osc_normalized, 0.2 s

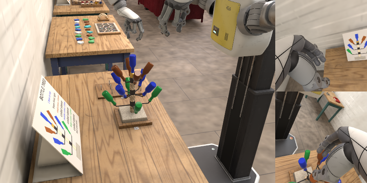R 544 -117 1170, -2 1 -100, -70 72 2, 42, tips 14 22 134, 26 80 136, 7 79 136, -11 44 70. L 529 382 1346, 7 -16 -99, -91 -42 0, 39, tips 14 -23 134, 26 -78 136, 7 -78 136, -11 -43 71. Base. Camera 825 1168 1577, -20 -85 -48, -97 22 1

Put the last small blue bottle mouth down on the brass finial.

[-0.040, -0.147, 0.024, 0.000, 0.000, 0.000, 0.19, 0.000, 0.000, 0.000, 0.000, 0.000, 0.000, 0.000, 0.000, 0.000, 0.000, 0.000, 0.000, -0.002, -0.001, 0.001, 0.000, 0.000, 0.000, 0.25, 0.000, 0.000, 0.000, 0.000, 0.000, 0.000, 0.000, 0.000, 0.000, 0.000, 0.000, 0.000, 0.000, 0.000, 0.000]
